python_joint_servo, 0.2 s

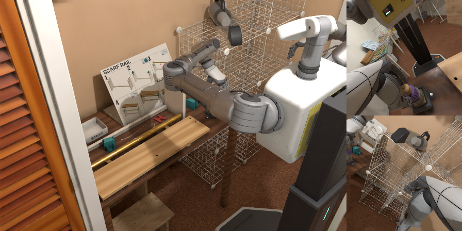R joints 35 139 -81 131 -31 5 137, 355 -513 239, 0 0 -100, 100 0 0, 104, tips 9 -10 133, 25 112 135, 7 113 135, -11 113 131. L joints 83 16 -74 76 120 -89 -94, 534 -96 122, 0 -1 -100, 97 22 0, 37, tips 14 -24 134, 25 -77 136, 7 -77 135, -11 -78 131. Torso joints 708. Base. Camera -406 933 1107, 61 -49 -63, -63 -77 -1
right.servo_j([0.602, 2.425, -1.413, 2.283, -0.537, 0.091, 2.386])
right.gripper.move(0.104)
right.move_thumb(0.009, -0.010, 0.133)
right.move_index(0.025, 0.112, 0.135)
right.move_middle(0.007, 0.113, 0.135)
right.move_ring(-0.011, 0.113, 0.131)
left.servo_j([1.444, 0.286, -1.287, 1.321, 2.097, -1.551, -1.642])
left.gripper.move(0.037)
left.move_thumb(0.014, -0.024, 0.134)
left.move_index(0.025, -0.077, 0.136)
left.move_middle(0.007, -0.077, 0.135)
left.move_ring(-0.011, -0.078, 0.131)
torso.move(0.708)
base.move(0.000, 0.000, 0.000)

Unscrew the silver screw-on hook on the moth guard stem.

right.servo_j([0.604, 2.423, -1.415, 2.282, -0.537, 0.092, 2.385])
left.servo_j([1.448, 0.277, -1.289, 1.307, 2.098, -1.561, -1.643])
left.move_thumb(0.014, -0.023, 0.134)
